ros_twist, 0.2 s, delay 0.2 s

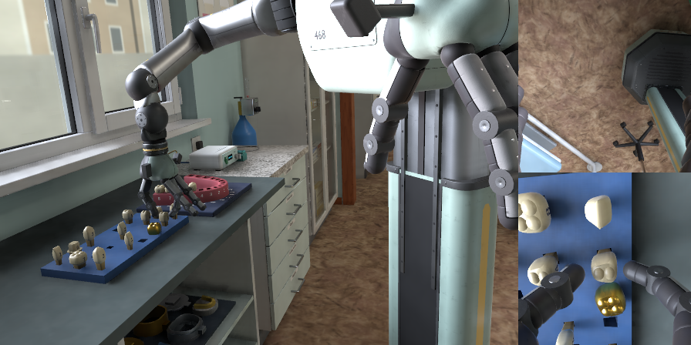R 393 -399 57, 1 0 -100, -70 71 -1, 31, tips 0 -26 145, 23 99 132, 0 23 146, -23 101 131. L 353 433 312, 0 0 -100, 0 -100 0, 126, tips 0 76 145, 23 -74 147, 0 -74 147, -23 -74 147. Base. Camera 613 668 403, -41 -88 -24, -90 43 -7

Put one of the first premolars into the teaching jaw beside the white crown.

right_twist: {linear: {x: 0.000, y: 0.000, z: 0.000}, angular: {x: 0.00, y: 0.00, z: 0.00}}
right_gripper: {position: 0.030}
right_thumb: {thumb_x: 0.000, thumb_y: 0.000, thumb_z: 0.000}
right_index: {index_x: 0.000, index_y: 0.000, index_z: 0.000}
right_middle: {middle_x: 0.000, middle_y: 0.016, middle_z: 0.004}
right_ring: {ring_x: 0.000, ring_y: -0.005, ring_z: 0.003}
left_twist: {linear: {x: 0.000, y: 0.000, z: 0.000}, angular: {x: 0.00, y: 0.00, z: 0.00}}
left_gripper: {position: 0.126}
left_thumb: {thumb_x: 0.000, thumb_y: 0.000, thumb_z: 0.000}
left_index: {index_x: 0.000, index_y: 0.000, index_z: 0.000}
left_middle: {middle_x: 0.000, middle_y: 0.000, middle_z: 0.000}
left_ring: {ring_x: 0.000, ring_y: 0.000, ring_z: 0.000}
cmd_vel: {linear: {x: 0.000, y: 0.000}, angular: {z: 0.00}}
